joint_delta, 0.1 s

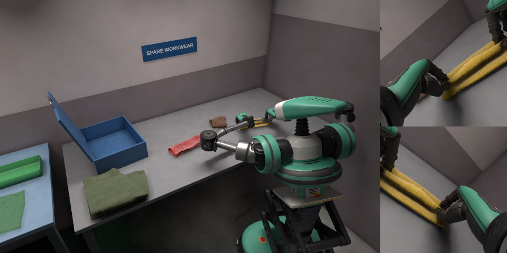R joints 119 48 -102 123 -152 68 -92, 615 -76 39, 44 5 -90, 89 10 44, 2, tips 18 35 124, 21 51 126, 5 53 127, -13 47 122, -27 49 109. L joints 108 54 -90 126 26 -68 80, 612 106 39, 44 -4 -89, -89 9 -45, 1, tips 16 -36 124, 23 -52 126, 6 -52 126, -13 -47 122, -28 -49 109. Torso joints 91. Base. Camera -775 738 1003, 82 -15 -55, -21 -98 -4

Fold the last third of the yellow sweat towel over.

R532490495476591489465498t499502497i500508500m499509498r500516501l498514501 L537488494474595497465499t500499498i498493499m498491499r500484501l498485501 B500500500
